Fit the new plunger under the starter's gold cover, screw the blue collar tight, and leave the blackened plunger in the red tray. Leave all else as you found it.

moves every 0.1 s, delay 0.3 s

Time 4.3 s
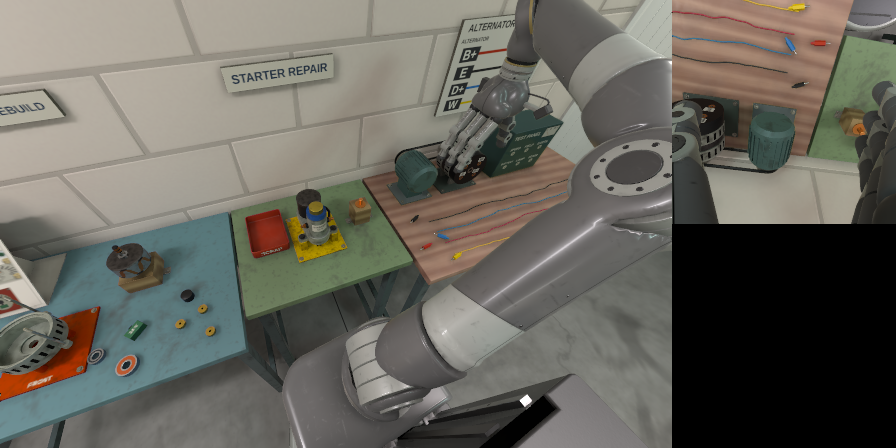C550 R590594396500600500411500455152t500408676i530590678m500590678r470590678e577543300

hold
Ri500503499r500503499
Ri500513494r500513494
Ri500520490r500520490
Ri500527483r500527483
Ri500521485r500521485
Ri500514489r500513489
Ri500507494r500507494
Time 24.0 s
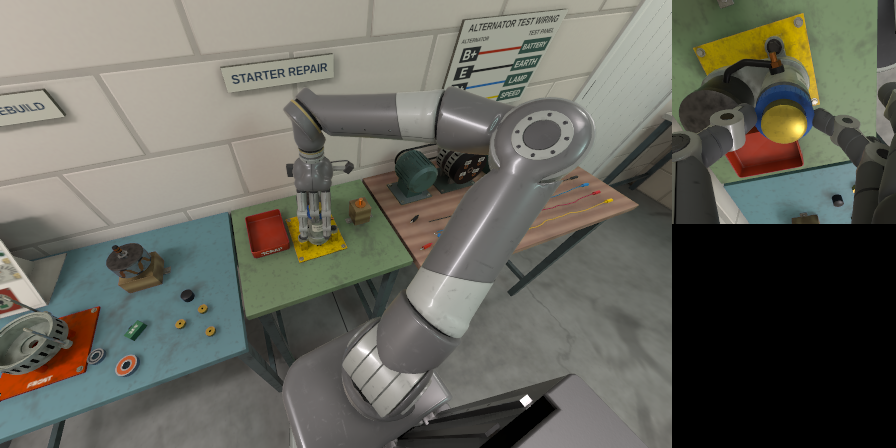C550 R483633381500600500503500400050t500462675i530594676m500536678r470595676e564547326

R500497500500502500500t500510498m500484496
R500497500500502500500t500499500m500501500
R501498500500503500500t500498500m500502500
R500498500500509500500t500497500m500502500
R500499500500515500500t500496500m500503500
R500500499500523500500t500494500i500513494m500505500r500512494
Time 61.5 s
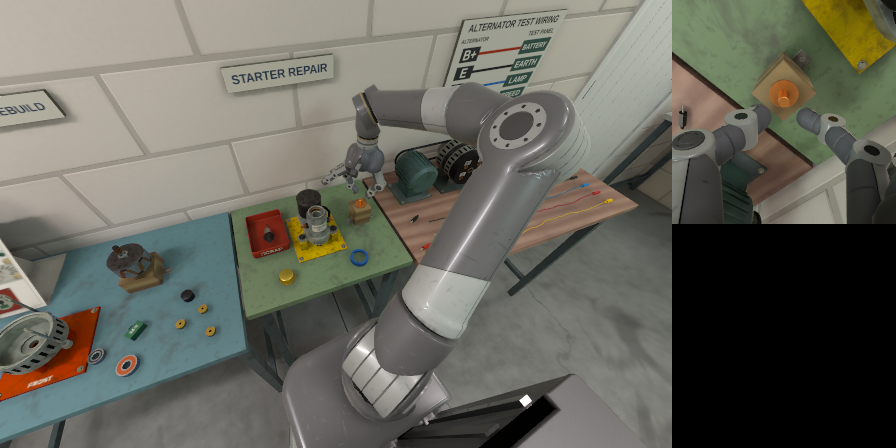C550 R519643410500600500412500547024t500476676i530624657m500523678r470623658e562545325

R500506499
R500502500
hold
hold
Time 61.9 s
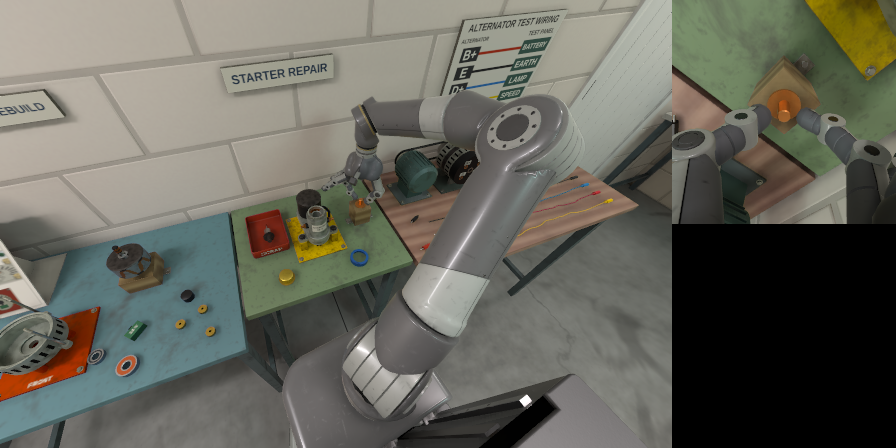C550 R519651410500600500412500547024t500476676i530624657m500523678r470623658e563547328

Rt500503500m500497500
Rt500504500m500496500
Rt500504500m500496500
Rt500504500m500496500
Rt500504500m500496500
Rt500504500m500496500
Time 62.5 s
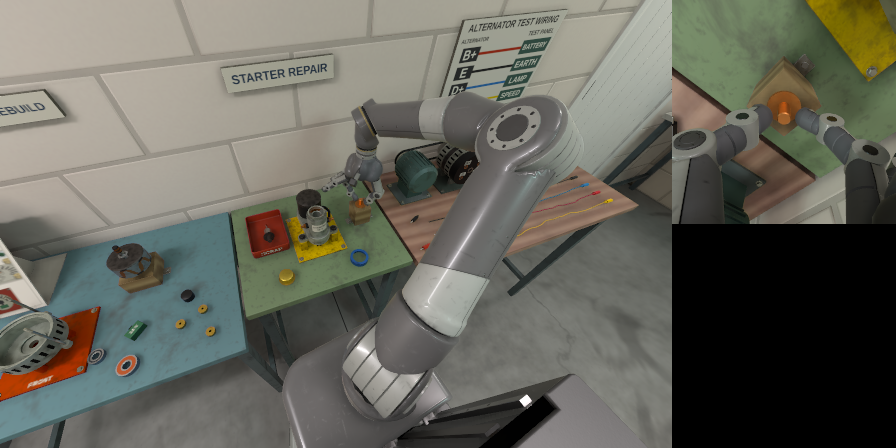C550 R519651410500600500412500547021t500477676i530624657m500521678r470623658e563548328

Rt500504500m500496500
Rt500504498m500493497r500501499
Rt500515494i500494505m500476489r500498502
Rt500525487i500493506m500463478r500494505
R500498500t500527485i500492506m500460475r500491507
R500489500t500528485i500492506m500459475r500491507
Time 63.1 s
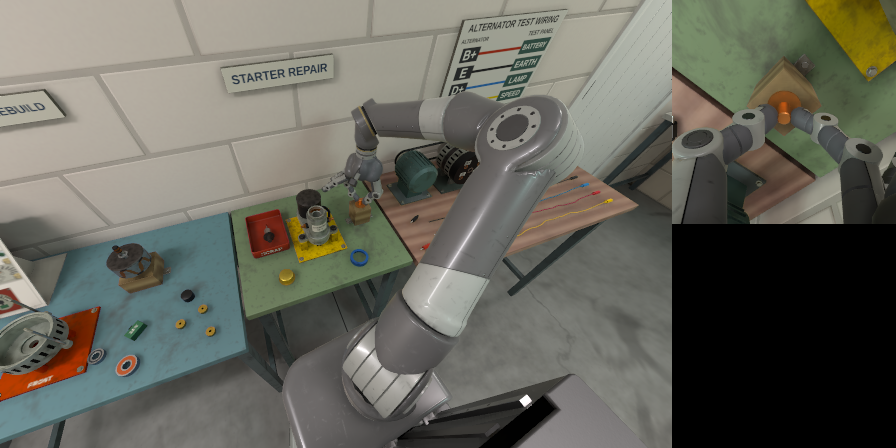C550 R519651410500600500412500547010t500482676i530624657m500516678r470623659e563548328

R500479500t500527486i500492506r500494504
R500472499i500492505r500498502e496492491
R500468500i500492505e496492491
R500466501i500492505r500501499e494490491
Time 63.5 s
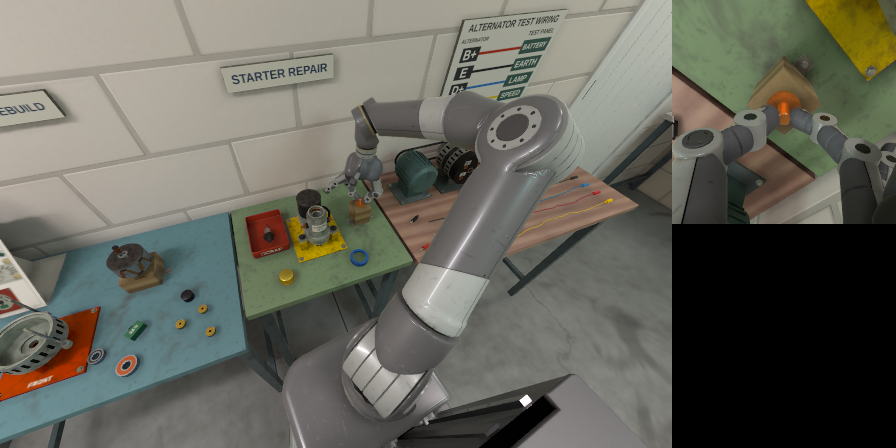C550 R519649410500600500412500547006t500484674i530615664m500514677r470611668e562547327

R499467499500499500500i500492505r500499501e492490491
R495467495500491500500i500492504r500496502e492490490
R488465490500481500500e493490489
R477463482500468499500i500495502r500498501e492488486
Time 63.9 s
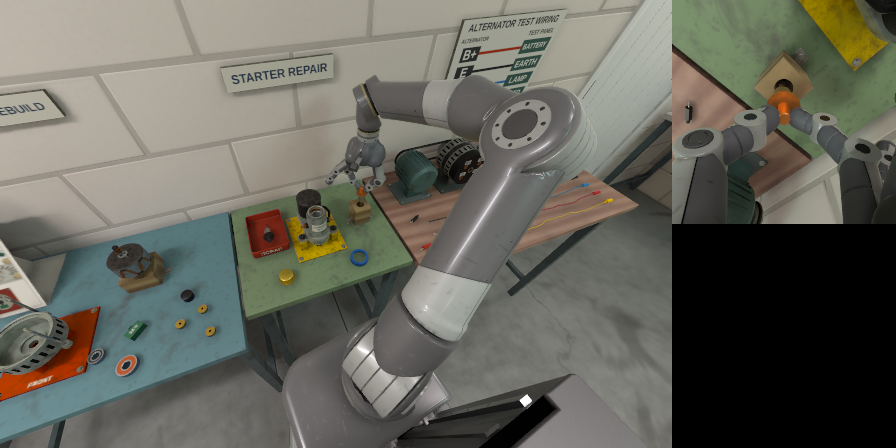C550 R519636410500600501412499547006t500484674i530606671m500514677r470608670e560543323

R467464473499458499500i500496502r500496502e492488485
R462467469499453499500e493490486
R460472468499451500500e495492488
R459477466499452500500r500496502e496495492
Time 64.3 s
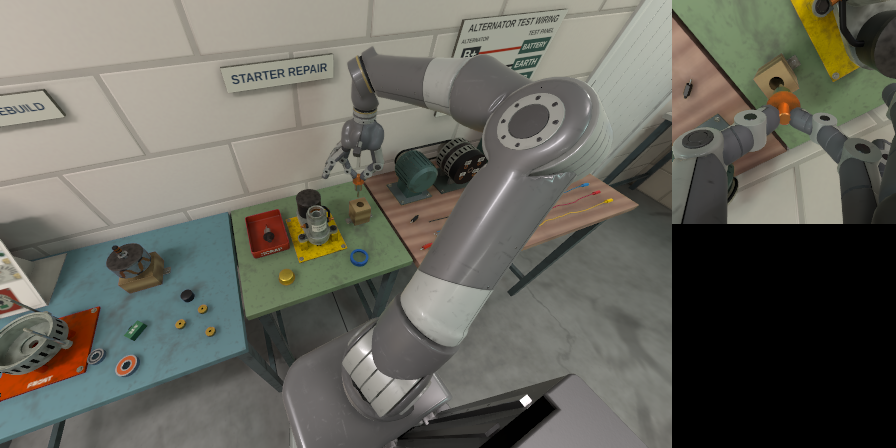C550 R515623407499600501404499527006t500484674i530598675m500514677r470604672e557538317

R459482467499456500500
R464492471499464500500
R472501478500474500500
R483507486500483500500t500526487r500498501
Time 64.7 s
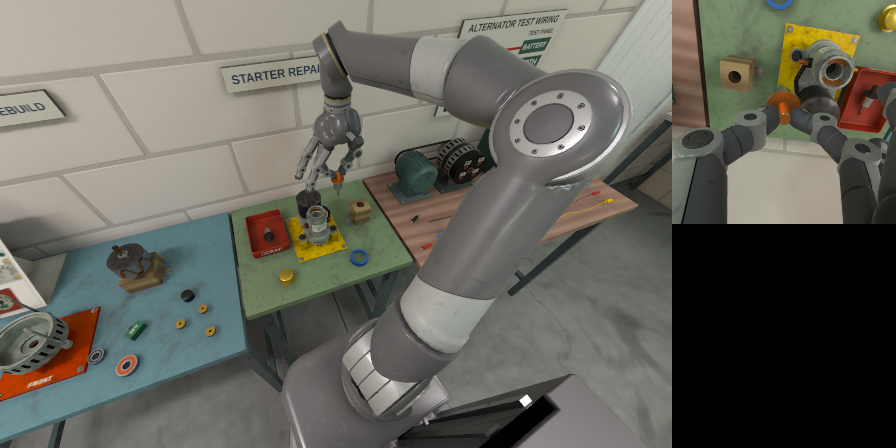C550 R496608391500600501414501449006t500484674i530594676m500514677r470600674e555534311

R492509493499490501500
R497507498499495501500
hold
hold
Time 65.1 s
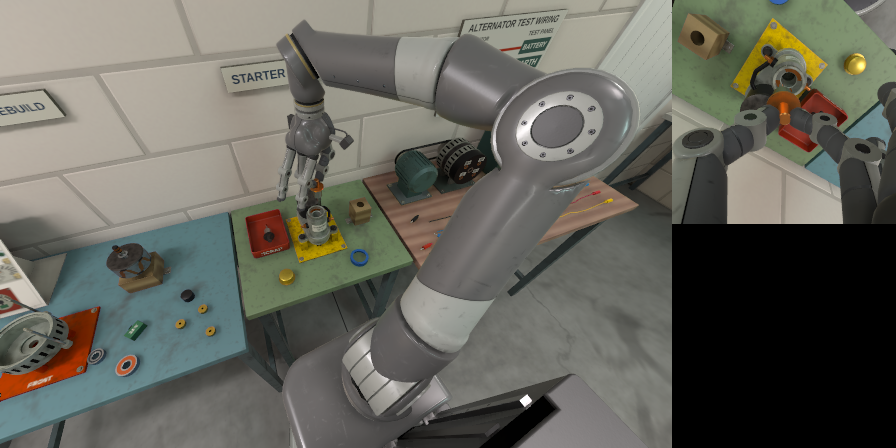C550 R484607381501600501443501418006t500484674i530594676m500514677r470598675e554534311

hold
R500510500
R500521500
R500525500
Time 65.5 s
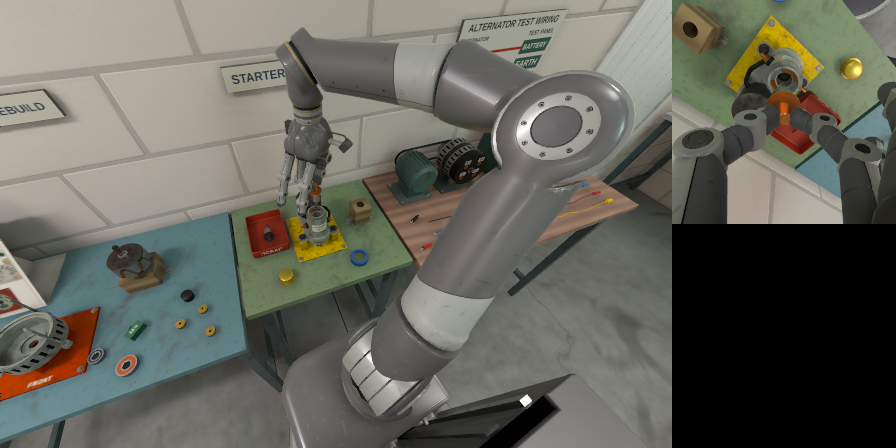C550 R483609381500600500447500415006t500484674i530594676m500514677r470597676e555535313

R500524500
R500519499
R500513499
R500510500
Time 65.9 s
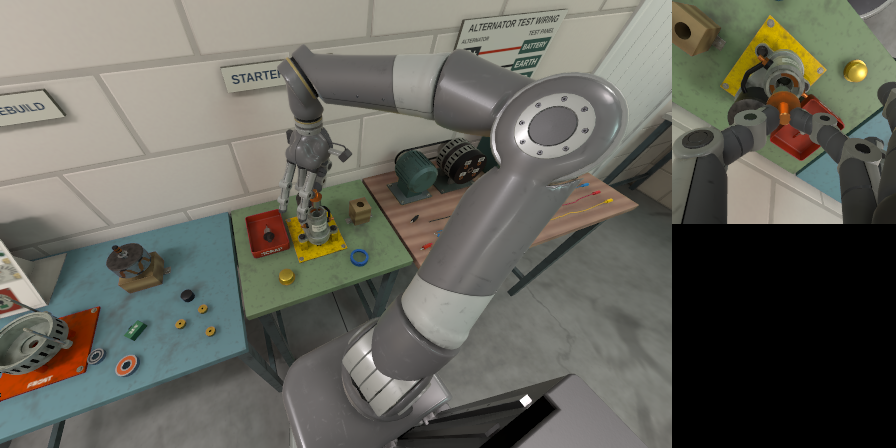C550 R483616380500600500447500415006t500484674i530594677m500514677r470597676e556536315

R500511500
R500511500
R500511500
R500511500e503505506
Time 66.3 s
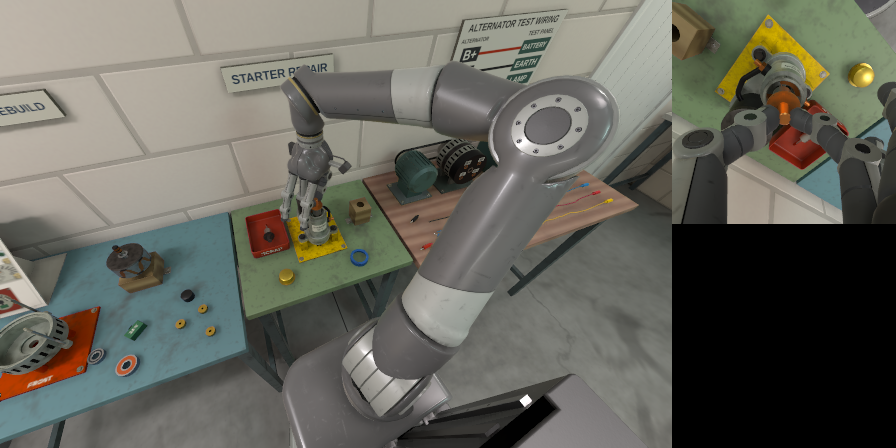C550 R483623380500600500447500415006t500484674i530594677m500514677r470597676e557538317

R500510500
R501508501
R500506500
R500504500
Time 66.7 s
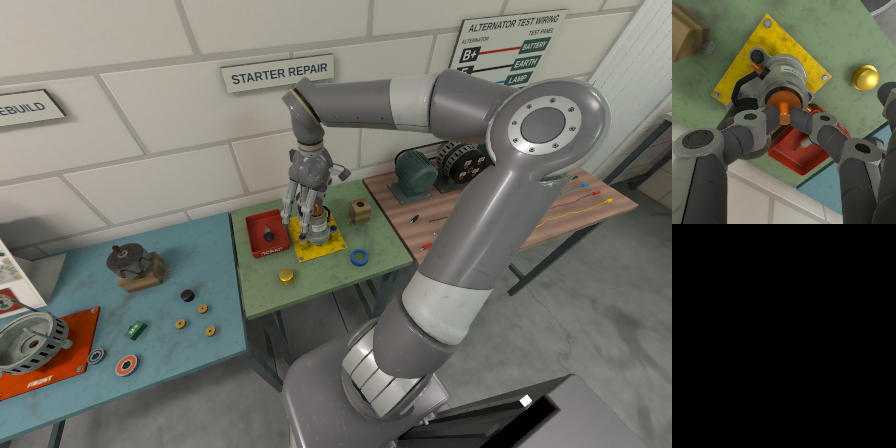C550 R483629380500600500447500415006t500484675i530594677m500514677r470597676e558539319

hold
hold
R500500500t500520491m500468483
R500499500t500507497m500488495
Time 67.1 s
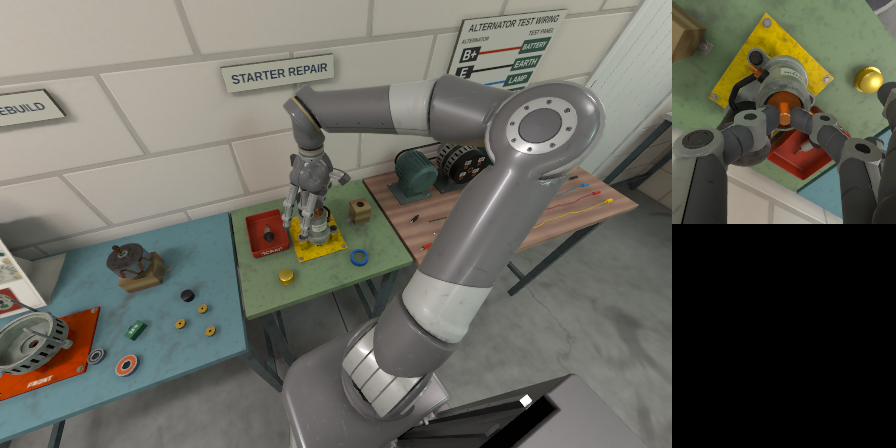C550 R483632381500600500447500415006t500484675i530594677m500514677r470597676e558540320

Rt500499500m500501500
R500498500t500498500m500502500
R500491500t500497500m500502500
R499484499t500496500m500503500
R496482494500497500500t500487500i500515492m500512500r500513492
